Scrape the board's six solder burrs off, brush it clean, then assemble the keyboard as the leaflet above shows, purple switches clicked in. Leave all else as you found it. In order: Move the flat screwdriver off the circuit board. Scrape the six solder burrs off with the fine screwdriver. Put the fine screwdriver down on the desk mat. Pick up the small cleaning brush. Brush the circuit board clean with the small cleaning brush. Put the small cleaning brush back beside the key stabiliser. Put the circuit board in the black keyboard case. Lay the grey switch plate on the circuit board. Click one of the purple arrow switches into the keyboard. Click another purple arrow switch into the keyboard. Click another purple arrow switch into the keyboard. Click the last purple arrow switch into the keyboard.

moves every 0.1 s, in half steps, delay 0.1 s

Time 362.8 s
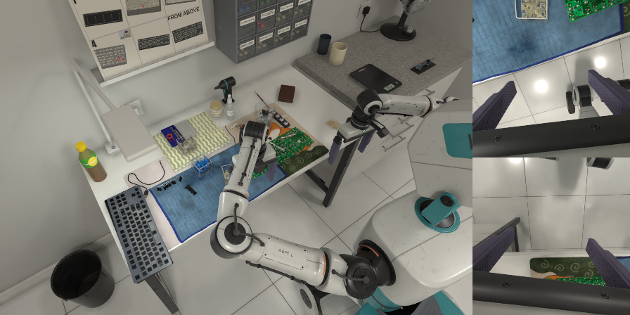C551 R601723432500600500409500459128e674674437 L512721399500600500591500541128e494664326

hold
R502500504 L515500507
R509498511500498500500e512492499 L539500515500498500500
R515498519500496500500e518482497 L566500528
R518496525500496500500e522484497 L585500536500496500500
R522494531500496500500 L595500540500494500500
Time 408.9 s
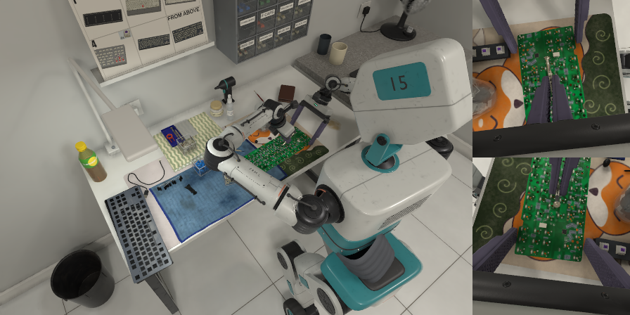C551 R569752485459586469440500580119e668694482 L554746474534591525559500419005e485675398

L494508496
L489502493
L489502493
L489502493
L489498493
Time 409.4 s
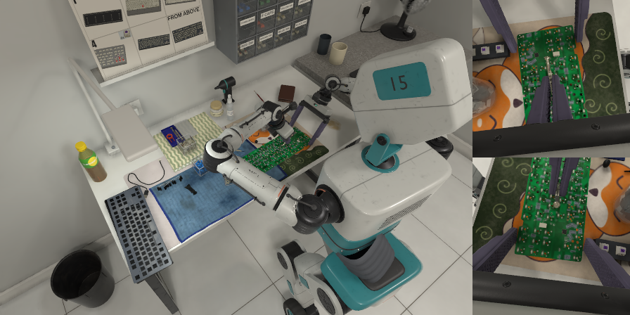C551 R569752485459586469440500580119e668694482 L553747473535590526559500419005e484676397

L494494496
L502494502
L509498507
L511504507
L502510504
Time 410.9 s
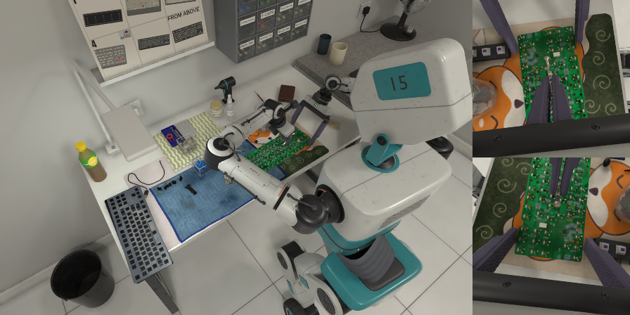C551 R569752485459586469440500580119e668694482 L554746474534591525559500419005e485675398

L494508496
L489504493
L487504491
L489504491
L491500493
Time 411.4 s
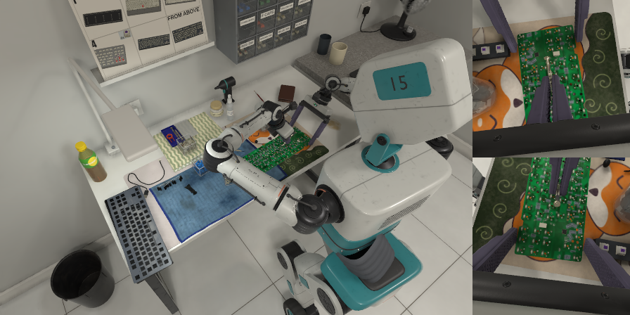C551 R569752485459586469440500580119e668694482 L553746473535590526559500419005e484676397

L494496496
L502494504
L517494513
L513498509
hold
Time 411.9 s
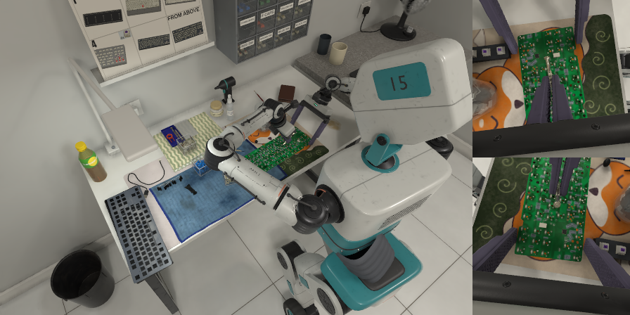C551 R569752485459586469440500580119e668694482 L554745474534591525559500419005e485675398

hold
hold
hold
L514502497498500500500
L528502492498500502500
L530502492498500504500
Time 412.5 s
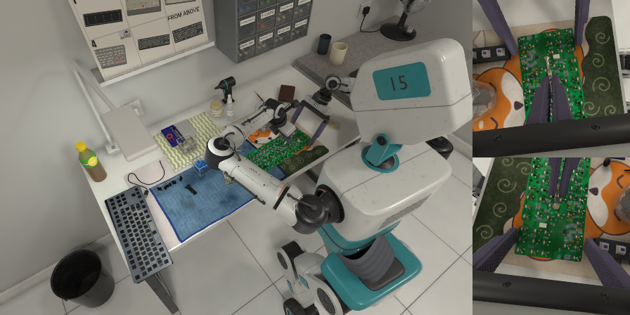C551 R569752485459586469440500580119e668694482 L556746474534591525559500419005e486675399

L526502494498500504500
L516502495
hold
hold
hold
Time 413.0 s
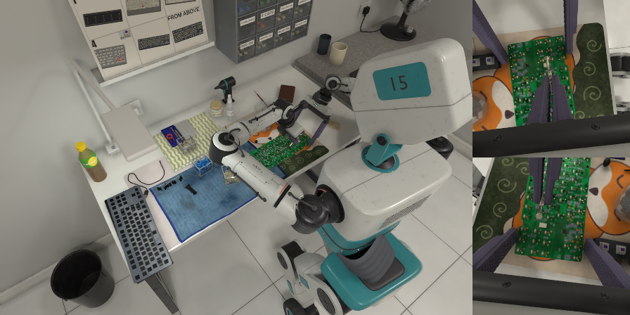C551 R569752485459586469440500580119e668694482 L561746472532592524559500419005e489674402

hold
hold
L500506500
L500512500498500500500
L496510496
L492504495
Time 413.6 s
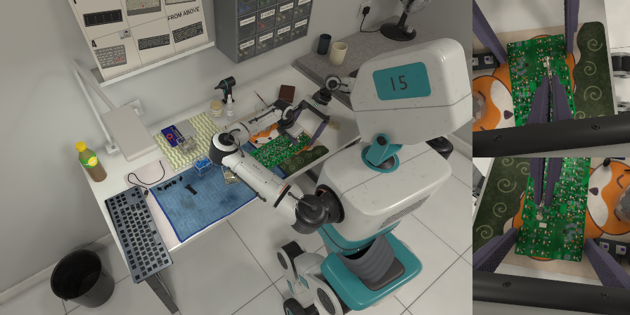C551 R569752485459586470440500580119e668694482 L561747472532592523559500419005e489674402

L489504493e493494490
L491504493
L492504495
hold
hold
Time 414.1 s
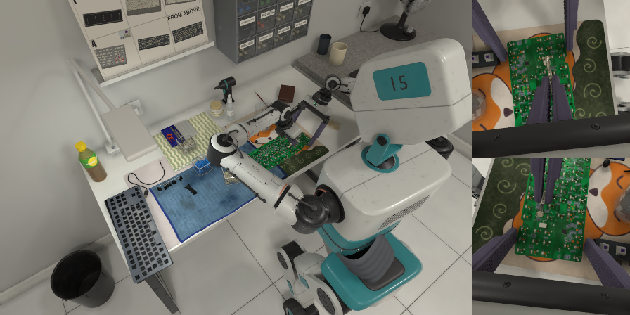C551 R569752485459586469440500580119e668694482 L560747471533591524559500419005e487674400

L492504495
L489500493
L491496493
L494492496
L504494502
L511498507
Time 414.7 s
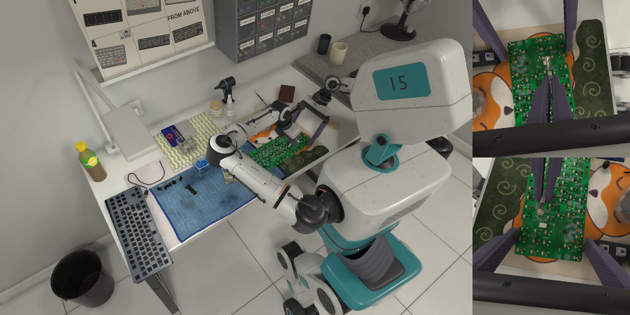C551 R569752485458585469440500580119e668694482 L559746471533591524559500419005e487674400

L511506509
L502510502
L494508496
L489504493
L487504491
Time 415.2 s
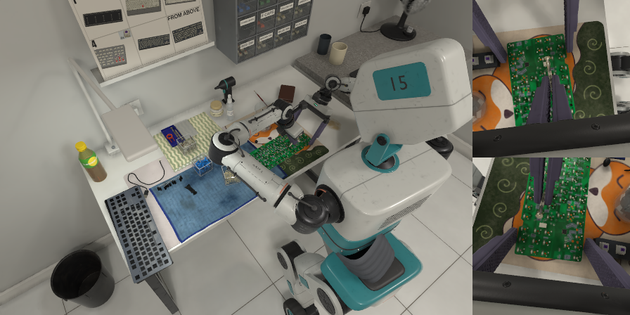C551 R569752485459586469440500580119e668694482 L560747472532592523559500419005e488674402

L489502491
L491498493
L494494496
L502494502
L511498507
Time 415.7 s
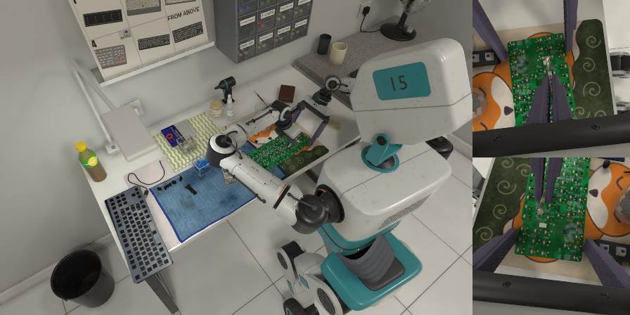C551 R569752485458585469440500580119e668694482 L559746471533591524559500419005e487674400

L511504509
L502510504
L494508496
L489504491
L489504491
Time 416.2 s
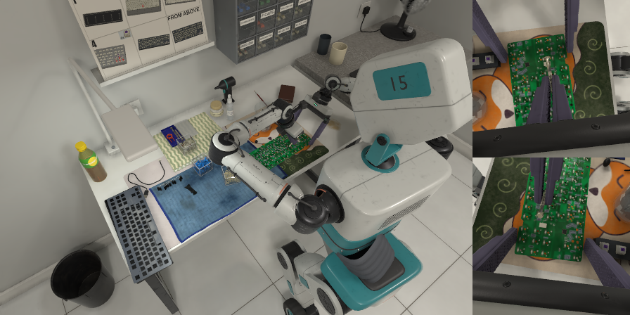C551 R569752485459586469440500580119e668694482 L560747472532592523559500419005e488674402

L489504493
L491500493
L494496496e502490500
L504496502e509486507
L511498507
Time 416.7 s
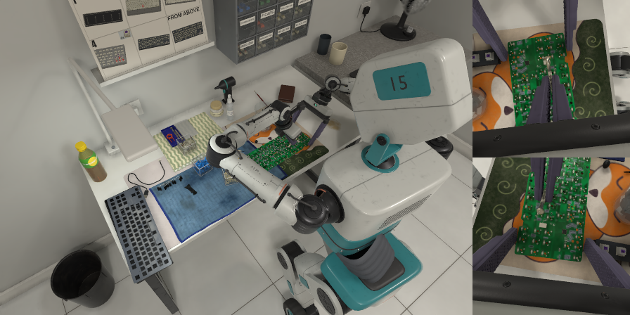C551 R569752485458586469440500580119e668694482 L559746471533591524559500419005e487674400

L511504507
L502510502
L494508496
L489506493
L487506491
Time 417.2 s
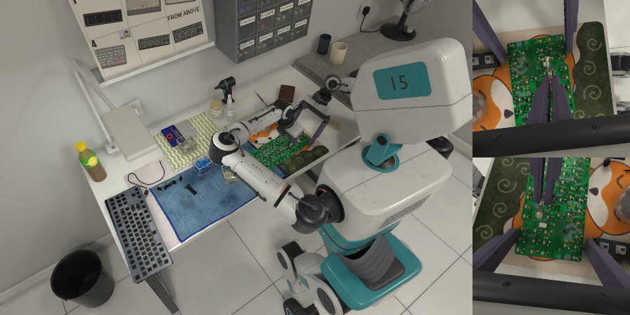C551 R569752485459586469440500580119e668693482 L560747472532592523559500419005e488673402

L489504493
L492500495
L494496496
L504496502
L517494511
